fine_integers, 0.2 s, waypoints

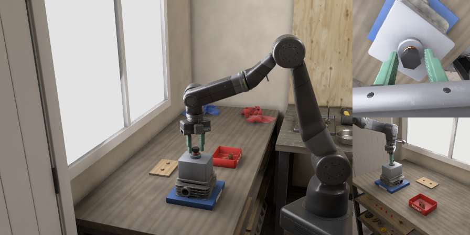R 452 303 205, 0 0 -100, -26 -97 0, 40. Base. Camera -633 1105 785, 79 -52 -31, -56 -83 -4
45237,30307,20501,31137,-4086,75,3974,0,0,0

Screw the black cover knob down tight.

45218,30300,20427,31232,3296,65,3973,7,5,0
